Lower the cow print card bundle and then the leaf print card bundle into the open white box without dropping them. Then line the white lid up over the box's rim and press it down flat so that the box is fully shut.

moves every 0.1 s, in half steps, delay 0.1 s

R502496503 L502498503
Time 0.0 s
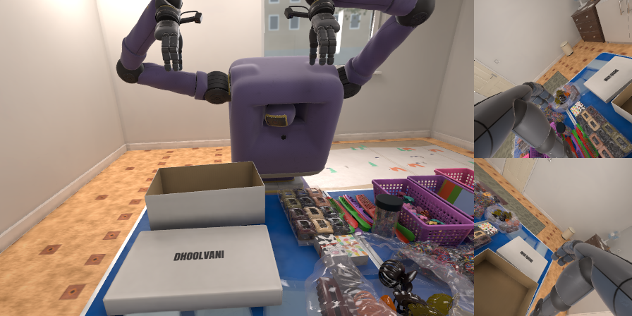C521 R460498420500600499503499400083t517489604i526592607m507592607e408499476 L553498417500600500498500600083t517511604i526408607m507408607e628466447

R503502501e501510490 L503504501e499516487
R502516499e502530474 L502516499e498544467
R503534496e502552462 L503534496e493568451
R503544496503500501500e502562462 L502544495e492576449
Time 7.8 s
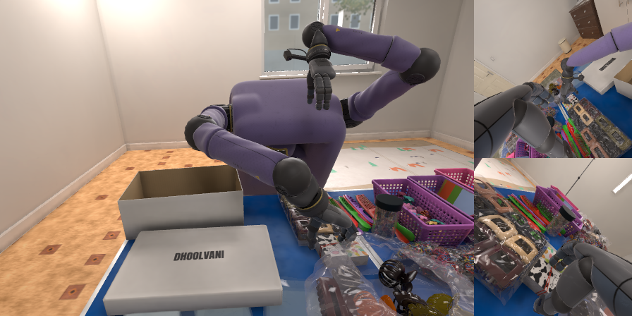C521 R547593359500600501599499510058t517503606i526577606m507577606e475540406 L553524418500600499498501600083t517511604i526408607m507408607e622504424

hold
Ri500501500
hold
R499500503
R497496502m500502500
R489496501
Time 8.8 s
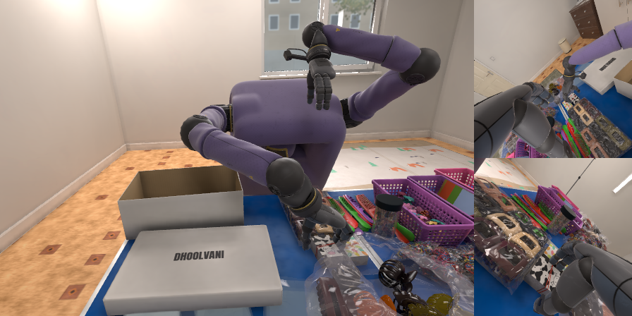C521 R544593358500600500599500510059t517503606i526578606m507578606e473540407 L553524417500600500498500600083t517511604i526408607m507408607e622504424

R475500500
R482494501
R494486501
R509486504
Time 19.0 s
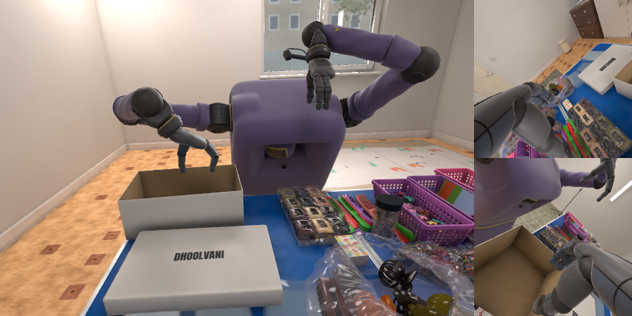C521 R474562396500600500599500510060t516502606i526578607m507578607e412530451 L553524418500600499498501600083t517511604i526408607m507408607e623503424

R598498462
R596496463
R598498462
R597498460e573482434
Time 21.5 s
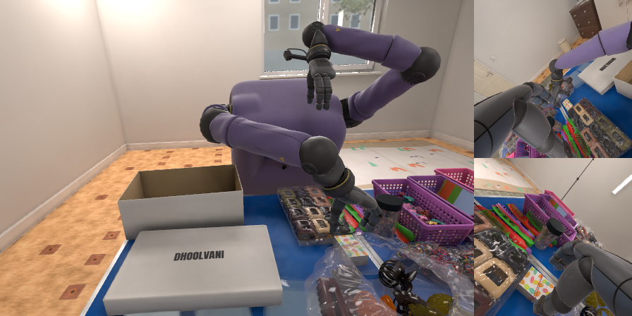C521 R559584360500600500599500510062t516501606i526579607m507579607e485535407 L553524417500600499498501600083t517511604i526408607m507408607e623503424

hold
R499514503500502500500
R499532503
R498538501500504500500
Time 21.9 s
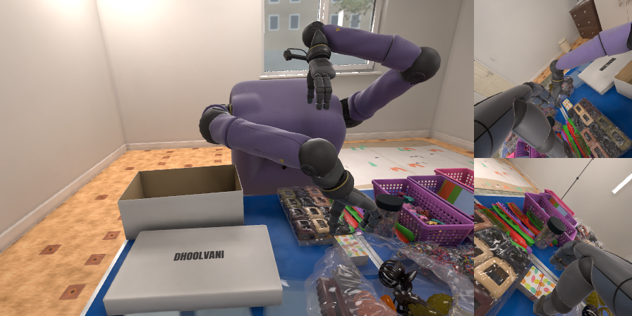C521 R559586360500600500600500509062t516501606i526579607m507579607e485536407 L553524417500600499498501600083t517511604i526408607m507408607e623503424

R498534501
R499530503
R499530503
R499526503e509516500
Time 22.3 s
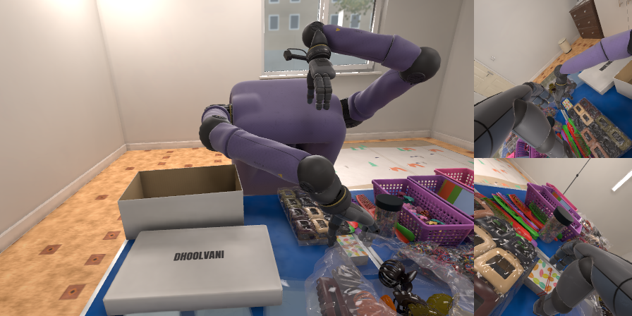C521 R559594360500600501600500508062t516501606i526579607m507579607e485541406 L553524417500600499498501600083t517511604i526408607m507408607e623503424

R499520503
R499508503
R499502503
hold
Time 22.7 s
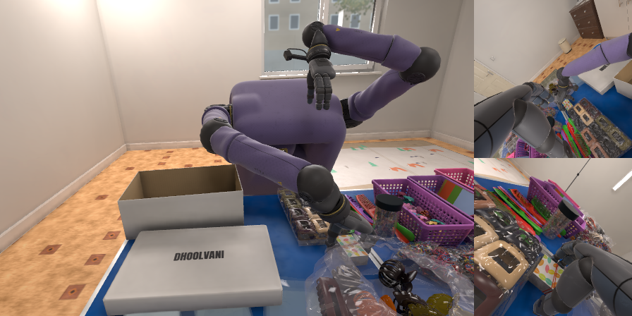C521 R559598360500600500600500508062t516501606i526579607m507579607e485542406 L553524417500600499498501600083t517511604i526408607m507408607e623503424

Ri500499500m500499500
Rt501505500i500495500m500498500
Rt501501500i500499500m500499500
Rt501507500i500495500m500497500
Rt500501500i500498500m500499500
Rt500507500i500494500m500497500
Rt500507500i500490500m500490500
Rt500510500i500489500m500489500
Rt500502500i500497500m500498500
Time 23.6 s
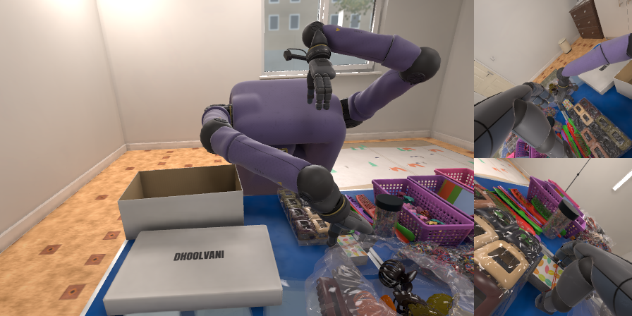C521 R559598360500600500600500508047t517509606i526572607m507572607e485543406 L553524417500600499498501600083t517511604i526408607m507408607e623503424

Rt500508499i500495499m500499499
Rt501514498i500492498m500497499
hold
R499484503t501515498i500488498m500493499
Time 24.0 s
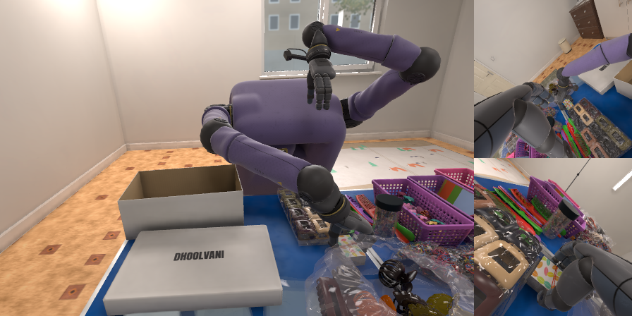C521 R559598360500600500600500508040t517513606i526568607m507568607e485543406 L553524417500600499498501600083t517511604i526408607m507408607e623503424

R499460503
R499436503t500515497i500488497
R499420503
R499422503e508464507
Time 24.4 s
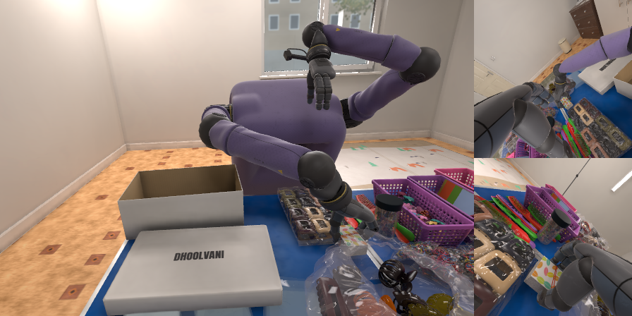C521 R559589360500600500600500508039t517513606i526567607m507567607e485539406 L553524417500600499498501600083t517511604i526408607m507408607e623503424

R499438503
R500462504
R499484503
R499494503
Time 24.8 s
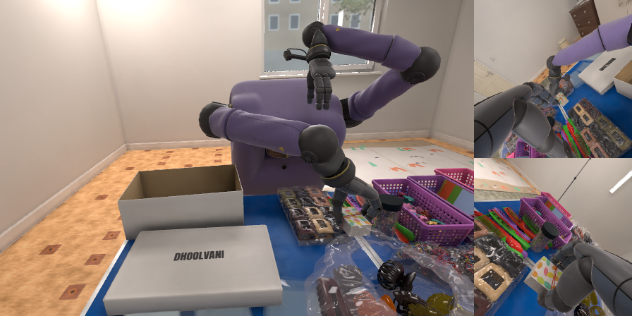C521 R559578360500600500600500508039t517513606i526567607m507567607e485532407 L553524417500600499498501600083t517511604i526408607m507408607e623503424

hold
hold
R484482513
R464466522
R446448530
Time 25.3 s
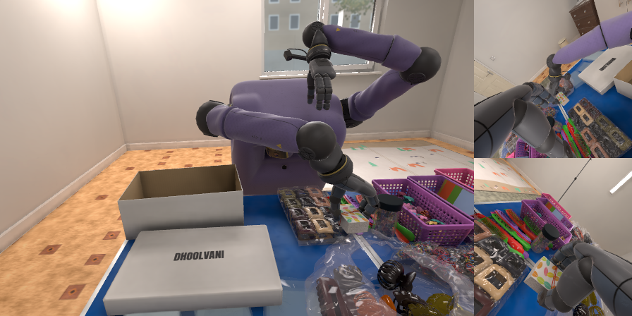C521 R557576361500600500600500508039t517513605i526567607m507567607e483531408 L553524417499600500498500600083t517511604i526408607m507408607e623503424

R436440538e425462517
R426440544e419460523
R421446547e419466527
R417456549500498500500
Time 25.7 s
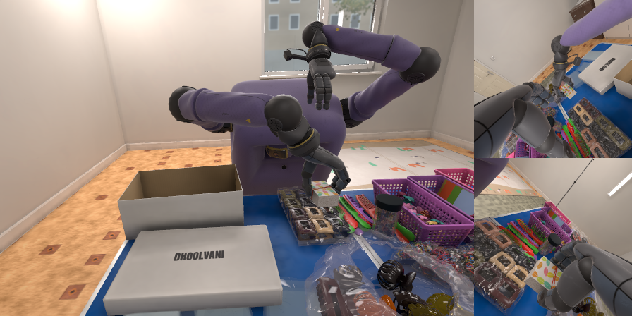C521 R542565369500600500600500508039t517513605i526567607m507567607e466522411 L553524417500600499498501600083t517511604i526408607m507408607e623503424

R414466550
R412480551
R410488552e417504544
R408494553t502516498e420506549
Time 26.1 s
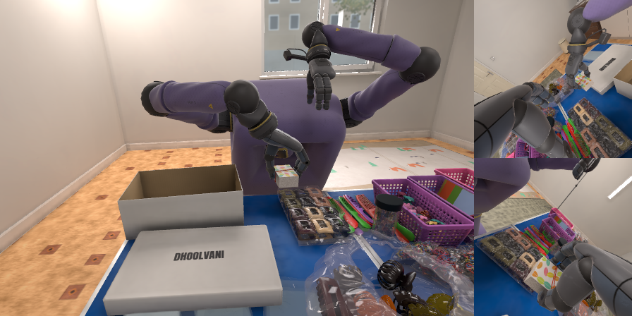C521 R523559380500600499600500509039t517513605i526567607m507567607e446519420 L553524417500600500498500600083t517511604i526408607m507408607e623503424

R410496552e423510555
R410498552e427518554
R409496555501498502500e431524561
R411498554e437528563
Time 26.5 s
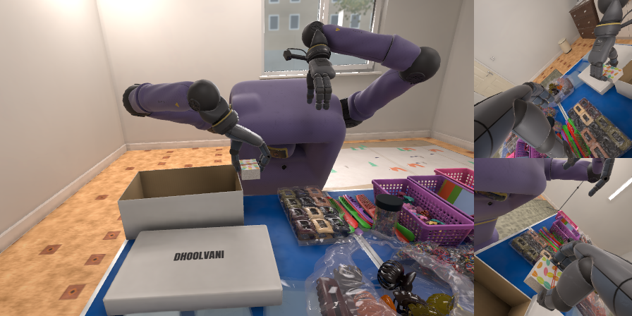C521 R503559391500600499600500509039t517513606i526567607m507567607e428521433 L553524417500600499498501600083t517511604i526408607m507408607e623503424

R412498551502498499500e443528566
R410500552
R414508550
R424534545
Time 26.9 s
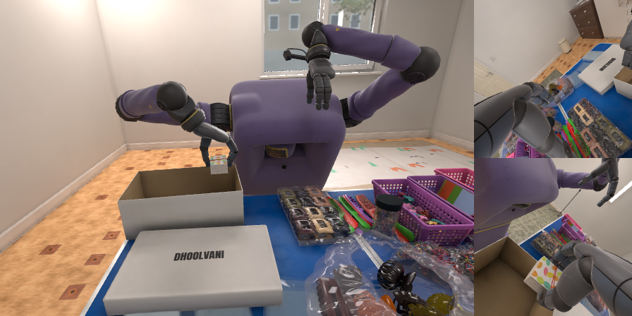C521 R483559402501600500600499510039t517513606i526567607m507567607e414527449 L553524417500600499498501600083t517511604i526408607m507408607e623503424

R442562535
R466584521
R488596511
R498596505
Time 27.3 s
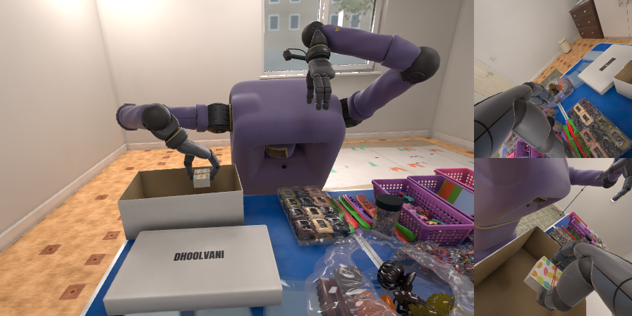C521 R472575408501600500600499510039t517513606i526567607m507567607e407537461 L553524417500600499498501600083t517511604i526408607m507408607e623503424

R499588503e501510493
R501568502e502506492
R503546501
R502534503
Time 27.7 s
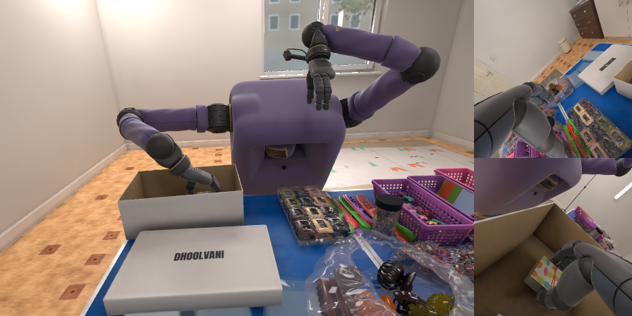C521 R472593408500600500600500510039t517513606i526567607m507567607e406541462 L553524417500600500498500600083t517511604i526408607m507408607e623503424

R501524502
R501512502
hold
hold
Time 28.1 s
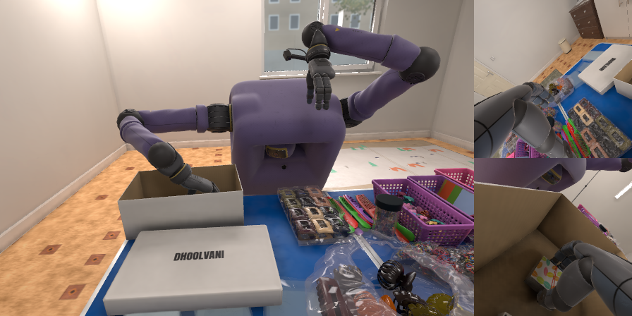C521 R472598408500600500600500510039t517513606i526567606m507567606e406542461 L553524417500600499498501600083t517511604i526408607m507408607e623503424

Rt500508499i500495499m500497499
Rt500501500i500501500m500501500
Rt500498500i500502500m500502500
Rt500496500i500504500m500504500
Rt500492500i500508500m500508500
Rm500506500
Rt500496500i500504500
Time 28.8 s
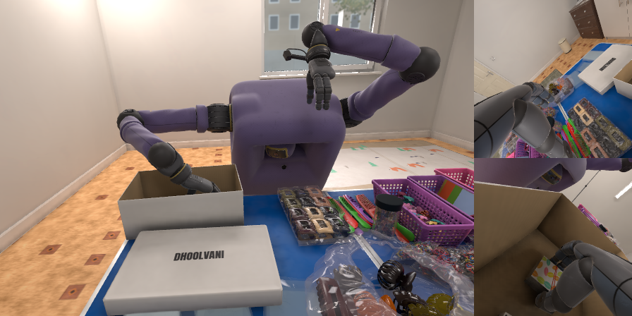C521 R472598408500600500600500510051t517507606i526573607m507573607e406542461 L553524417500600500498500600083t517511604i526408607m507408607e623503424

hold
R503484501t500499500i500501500m500501500 L500502500
R503462501 L496508493499500503500
R500438500i500502500m500502500 L494516485500500504500e511506499
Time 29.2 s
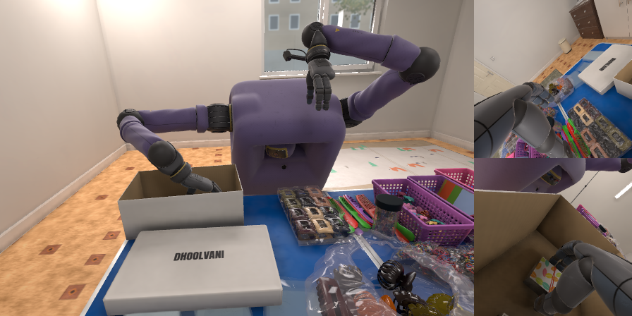C521 R472596408500600500600500510056t517504606i526576607m507576607e406542461 L552525417499600499498501600083t517511604i526408607m507408607e623504424

R500420500 L494522481500498504500e516498505
R501406502t500499500 L491528475498498505500e516498505
R500396500 L486534471499498507500e510502501
R495404491500504500500t500499500i500501500m500501500 L486538467500498509500e506512494
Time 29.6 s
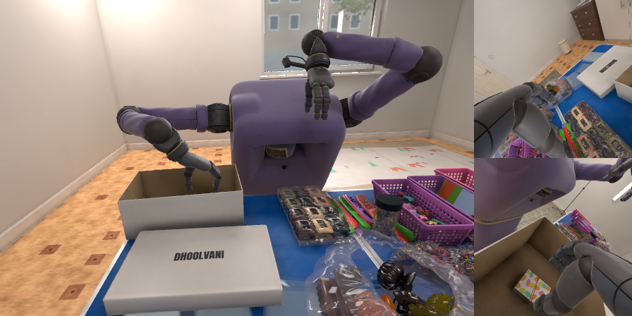C521 R472578408500600500600500510059t517503606i526577606m507577606e406539462 L550531412496600499497501600083t517511604i526408607m507408607e625503425

R486422478502512499500t500499500 L485538465500498509500
R477448471505520497500t500498500i500502500m500502500 L483538466499498507500
R473472467508528493500 L483538466498498508500
R471488464508534493500t500498500i500503500m500503500 L483538466498498508500
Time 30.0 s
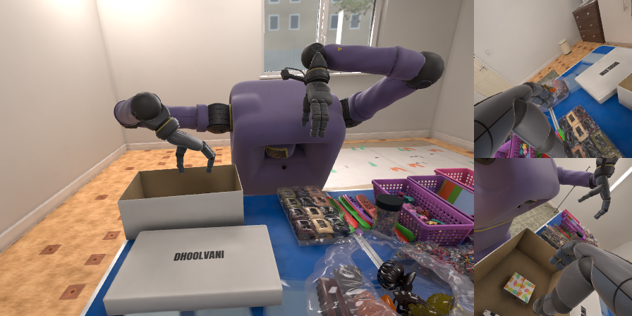C521 R468564403502600502600498499061t517502606i526578607m507578607e407536461 L546540404490599499495500600083t517511604i526408607m507408607e625507422

R469498460506536494500i500502500m500502500 L486538467499500507500
R465502458506536494500t500498500i500503500m500503500 L485538465500500509500
R464502456508536493500 L485538465499498510500
R464502456508534493500t500497500i500502500m500502500e501494490 L483538466498498508500
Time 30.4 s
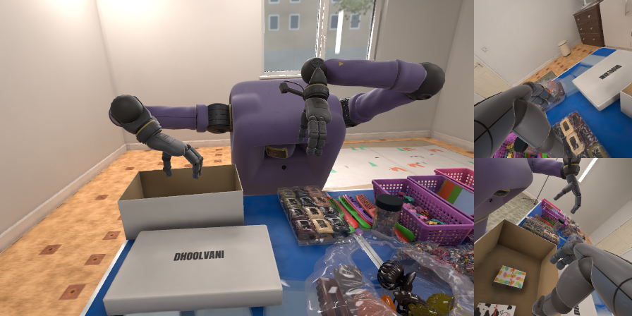C521 R461564394509599507596493472066t517500606i526581607m507581607e407537461 L542548396484599499494500600083t517511604i526408607m507408607e624514419

R466502455506534494500t500498500e504492491 L483538466499498507500
R467500457506536494500t500498500i500502500m500502500 L486538467500498509500
R465502458506536494500 L486538467500498509500
R465502458506536494500t500498500i500502500m500502500 L483540466499498507500e491530489
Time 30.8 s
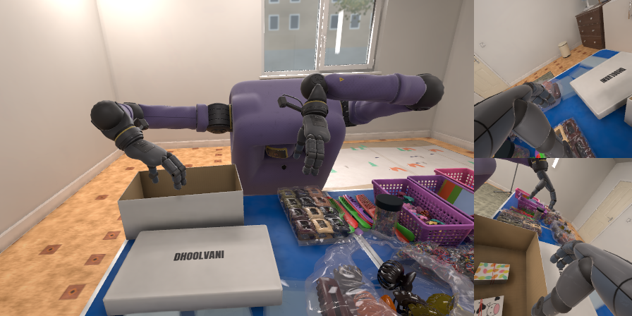C521 R453565384516598509584491447071t517497606i526583607m507583607e407536460 L538557388478598499493500600083t517511604i526408607m507408607e623521415

R465500458506534494500 L483538466498498508500
R465500458508534493500t500498500i500502500m500502500 L485536465498498508500
R465502458508536493500i500502500m500502500 L485538465500498509500
R466506459506536494500t500498500i500503500m500503500 L482538464500498509500
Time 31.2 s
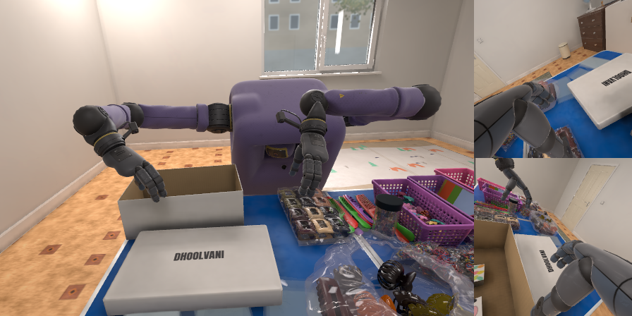C521 R445566374524597509567490427075t517495606i526585607m507585607e408536458 L534566379472596498491500600083t517511604i526408607m507408607e621527413

R469510460506536494500 L482536464498498508500
R471514464506536494500t500498500i500502500m500502500 L484534463498498508500
R472520465506536494500 L483534461499498507500
R474524469506534494500t500498499i500502500m500502500 L481532462499498507500e478528494
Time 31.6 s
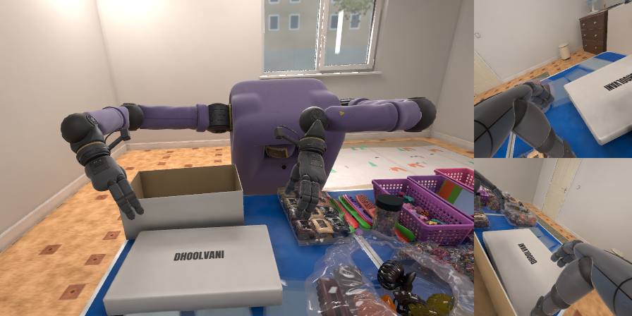C521 R438569365531595507544492411079t517493605i526588607m507588607e409536456 L530575371467594497490500599083t517511604i526408607m507408607e618534411

R475530472508534493500e506498485 L481532462499498510500e479526496
R479536475508536493500t500498500i500503500m500503500 L483530461499498510500
R480538477506536494500i500502500m500502500 L485528465499498507500
R481544478506534494500t500498500i500502500m500502500 L485524469498498505500
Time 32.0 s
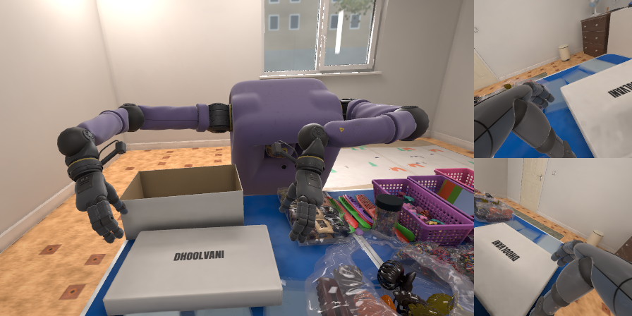C521 R433577358537593503519496402083t517491605i526590607m507590607e409536454 L526582362461592496488499599083t517511604i526408607m507408607e614540410

R481540478506532494500 L488520475498500505500
R486532483504528495500i500501500m500501500 L492514482498500505500
R491522489503520496500i500501500m500501500 L495508487
R495512496502512499500 L497502495
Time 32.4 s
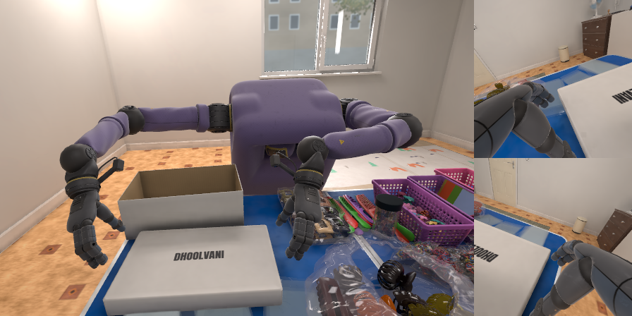C521 R429585354541591498497500400083t517489604i526591607m507591607e410538452 L523586356458591496488499599083t517511604i526408607m507408607e610545410

hold
R501496502500500500500
hold
hold
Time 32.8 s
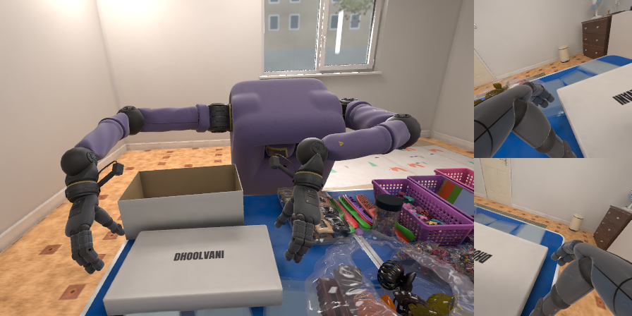C521 R428587353542591498493500400083t517489604i526592607m507592607e410539452 L522587356458591495488499599083t517511604i526408607m507408607e610545410

hold
R504496503
R506494503 L504494503
hold
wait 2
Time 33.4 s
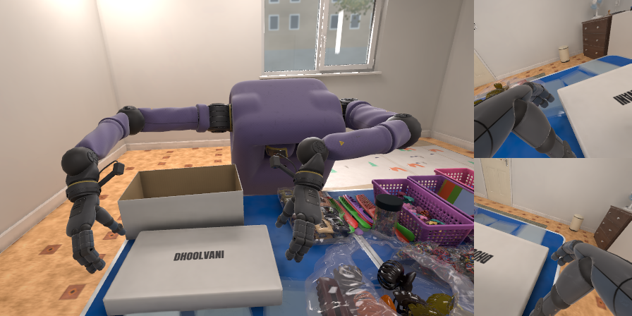C521 R429587353542591498494500400083t517489604i526592607m507592607e410538452 L523587356458591495488499599083t517511604i526408607m507408607e610545410

R506510499 L500512500501498502500
R509524495 L498528497
R509532495503500501500 L498536497
R509530500e509504483 L497534499
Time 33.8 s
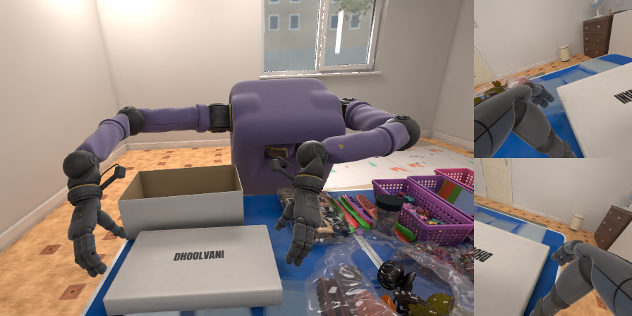C521 R430590352542591498494500400083t517489604i526592607m507592607e411539451 L522590355457590495487499599083t517511604i526408607m507408607e609547410

R508526502e508500489 L495528503
R509518504 L493522504
R514508504 L489512501e485506502
R515502503 L488502500
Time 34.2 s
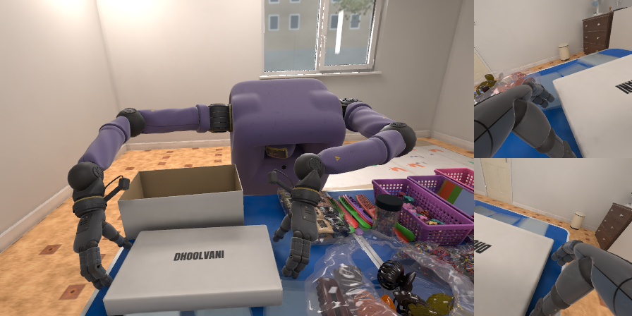C521 R431596352542591499494502400083t517489604i526592607m507592607e411540449 L521597355457590496487499599083t517511604i526408607m507408607e608551410

R517496502 L488496502
R515496503 L488496502
R513496502
R511494503 L495494503
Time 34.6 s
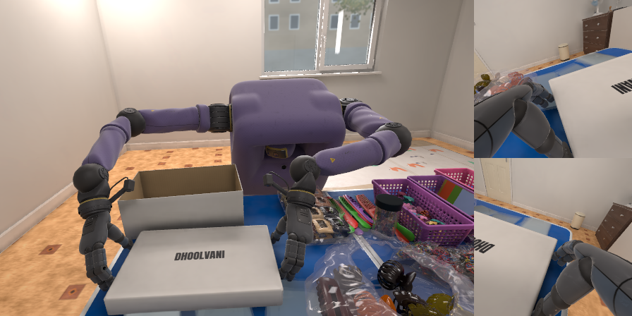C521 R433597352541591498493502400083t516489604i526592607m507592607e412540449 L519597354458590495487499599083t514511604i526408607m507408607e605551410

R510482501t502499500 L496484505t504500500
R508468502 L496470505
R508458502t503499500 L496460505t505500500
R509458504 L497458504
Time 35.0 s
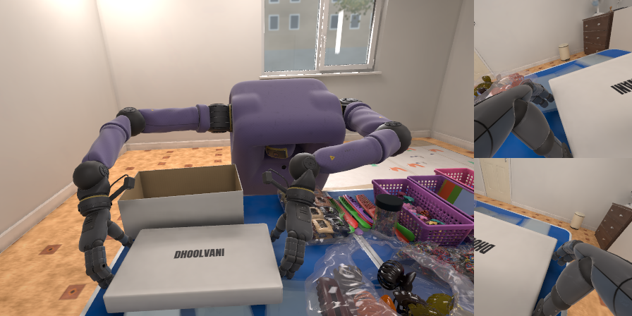C521 R434594352541591498493502400083t515489604i526592607m507592607e411539449 L518595354458591495487499599083t514511604i526408606m507408606e605550410

R508464502 L497464502t506499501
R508472502t504499500i500499500 L497472504
R506482503 L496482505t507499501
hold
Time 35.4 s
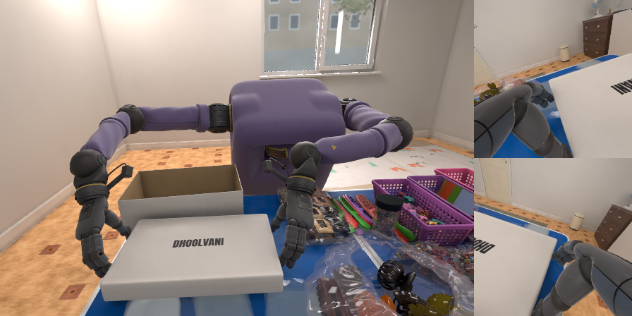C521 R434588352541591498493502400083t516489604i526592607m507592607e411537450 L518588354458591495487499599083t515511604i526408606m507408606e605547410

R506494503
Rt504499500 Lt507499500
R508492502 L497492504t508499500
R514472504 L496472505e494486501
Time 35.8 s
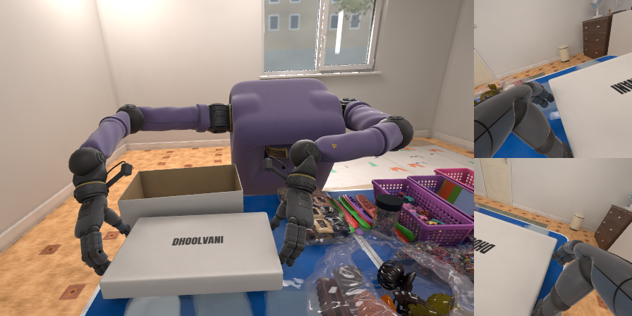C521 R434587352541591498493502400083t516489604i526592606m507592606e411537450 L518588355458591496487499599083t515511604i526408606m507408606e605546410

R518448504 L495450507501498502500t510499501e491474500
R515430503501496502500t505499500i500498500 L493432508502498503500t507498501e489468501
R511422503503496501500 L491426509504498503500t508498501e488468502
R508416507503496501500 L490420515502498503500t510499500e486466503
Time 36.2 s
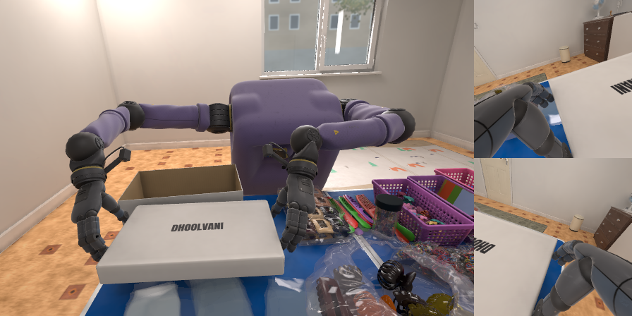C521 R434576352540591499493502400083t516489604i526593606m507593606e411534451 L519577355457590496486498599083t514511604i526408606m507408606e605541410

R507418512503494501500 L488424523502498503500t511499500e487466505
R503430530503494501500e497492506 L485436538502498503500t512498500
R500450548504496500500t506498499e486510519 L478454556505498504500t512498501
R495470560504496500500e482520533 L475474566t511498500
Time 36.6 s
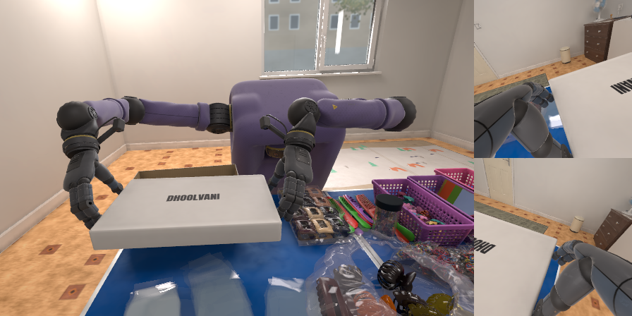C521 R433562356540592502495504400083t516489604i526593606m507593606e411530452 L517564361456590497485496599083t514511603i526408606m507408606e605533411

R496482566503494501500e479522541 L475486574502498503500t510498500
R497488568503494501500t509498500i500497501e479526544 L476492575502496503500t509497500
R495488569t508499500e482526542 L475492578502496503500t507497500
R495490569503496501500e487526542 L474492576504498503500t507497501
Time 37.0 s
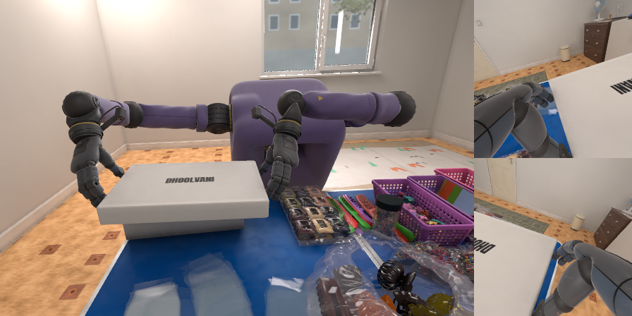C521 R429559369539592504496506400083t516489604i526592606m507592606e407536462 L513562375455589498483494598083t514511603i526408606m507408606e604530411

R493490570503494501500 L474492576505498504500t510497501
R495490569504494500500 L474492576t509497501e480474509
R495490569 L476494575502498503500t508497500i500502500e475466512
R495488569503496501500 L474492576e473468513
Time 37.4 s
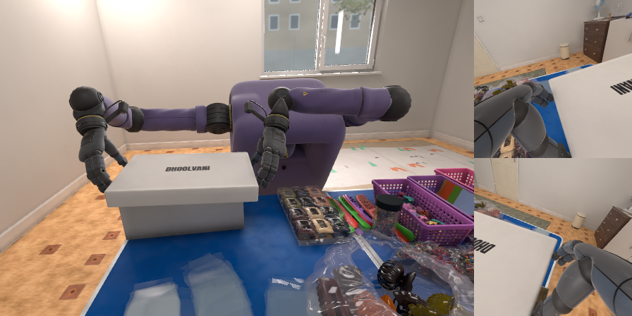C521 R425557383538592506498508400083t516488604i526592607m507592607e404542473 L509561391454589499481491598083t513510603i526407606m507407606e601527412

R494492567504494503500t508500500 L476496575504500503500i500502501e470462517
R494490567505494502500 L476494573504500503500t509496501e469464518
R497494564t509500500e499516535 L476496568502498503500i500503501e479486507
R502506545 L482506549t509497501e476506502
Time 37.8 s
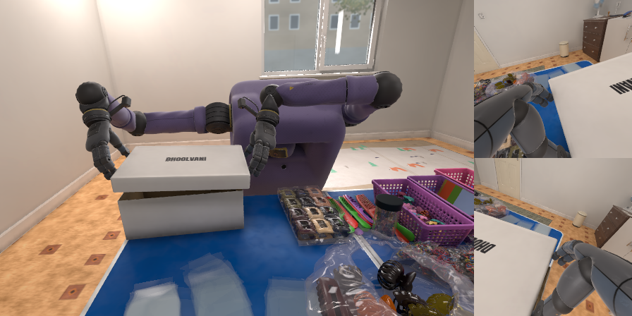C521 R422556397536593509499510400083t517489604i526592606m507592606e403548482 L505561406454589501480489597083t512509603i526406606m507406606e596518416

R506516524t510500500 L488514527i500504501e484508500
R510512510i500497500 L491512509
hold
Li500505501
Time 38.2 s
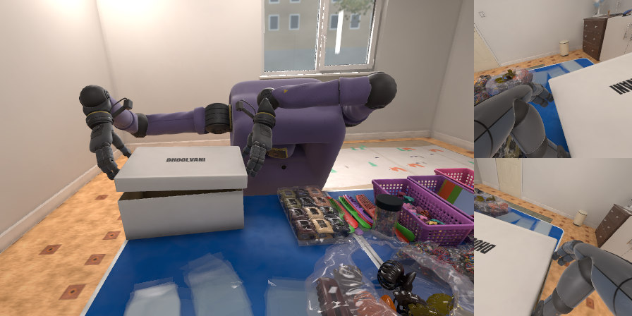C521 R421559401536593509499510400083t517489604i526592606m507592606e403550487 L504564410453588501480488597083t512509603i526407606m507407606e593518416

L493496504
Rt509500500
R510504501t509501500i500497501 L492500502i500505501
R507518496502496499500t508501500 L489510501
R505526497 L488518502500500500500i500506501
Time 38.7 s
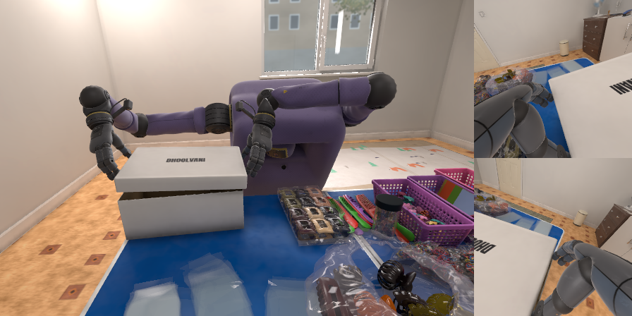C521 R420559401536593509500510401083t517488604i526592606m507592606e403550487 L504564410453588501480488597083t512509603i526407606m507407606e593519416

R506524503501496497500t507501500i500496501 L490518506
R510516513t505501500 L492512511499500503500
R510506517t504502500 L493504516
R508500518t503502500 L488498516t508498501i500506502
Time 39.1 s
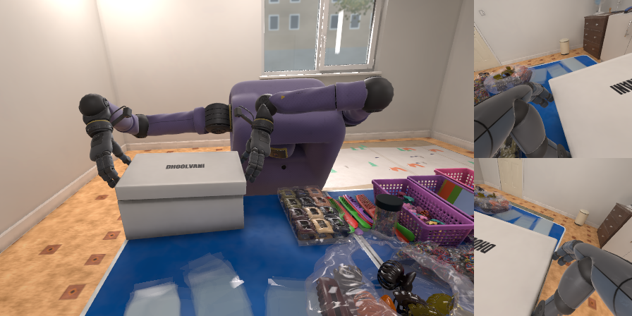C521 R420564402537593510501510401083t516489603i526592606m507592606e403552489 L503569411454589501479488597083t513508603i526408606m507408606e591521416

R502498512t505501500 L484496511
R501498506t503501501 L483496507
R502500503499496498500 L483496503498502501500
R502508503495496496500t505501501 L483498503495502498500i500505501
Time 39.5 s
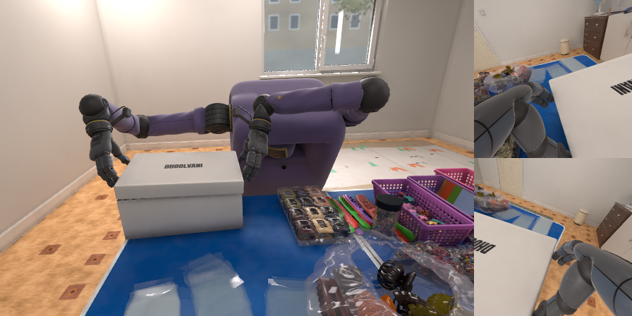C521 R418565403537592510500510401083t515489603i526593606m507593606e403552490 L501569413454589500478488597083t513508603i526408607m507408607e589521416

R504522507491496491500t506501500 L487502505490502494500
R507528508490496490500i500495501 L490506506488502495500
R511524508492496493500t505502500 L492506507491502496500
R512520505 L494506506
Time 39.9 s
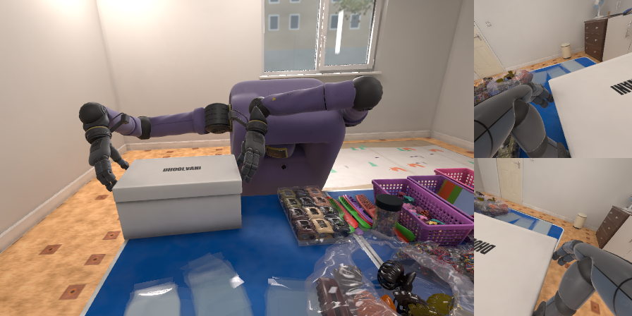C521 R416569403541591503500504400083t515489603i526592606m507592606e404555494 L500570413458591494478496597083t513508603i526408607m507408607e585520418

Rt505503501
R512508505502496499500t504503501
Rt506504501
Rt504504501 Li500504501
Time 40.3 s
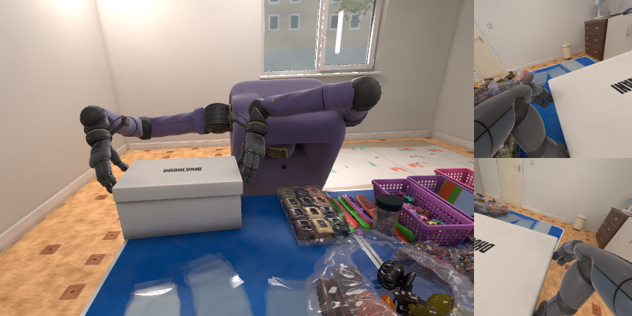C521 R416570403542591502501502400083t515489603i526592606m507592606e404556495 L500571413459591494478497597083t513508603i526409607m507409607e584520418

Rt502504501
Rt505504501 L490496503
Rt506504501i500495501
hold
R514506504502496499500
hold
Rt505505501
Rt505505501i500494501
